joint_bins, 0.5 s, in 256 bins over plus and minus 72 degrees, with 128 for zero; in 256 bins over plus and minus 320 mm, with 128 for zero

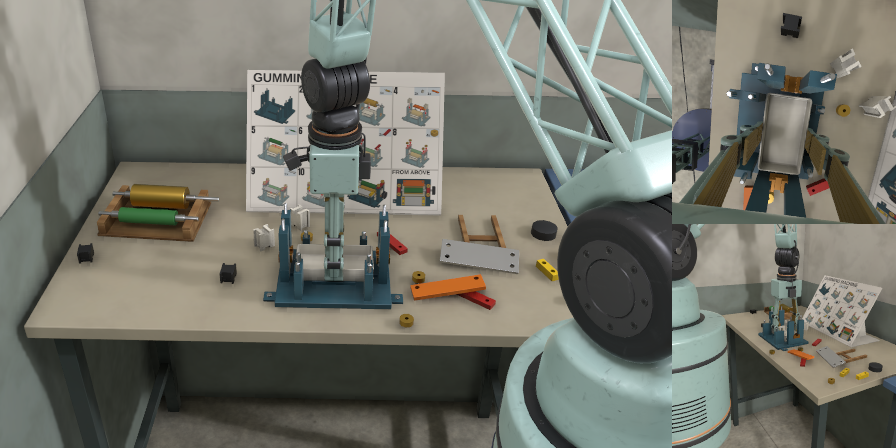R joints 61 47 124 -1 9 -59, 337 -546 869, 0 0 -100, 0 -100 0, 79. Torso joints 227. Base. Camera 319 509 1627, 1 -84 -55, -100 -2 1

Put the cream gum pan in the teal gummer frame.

128 129 127 128 128 128 108 128 128 128 128
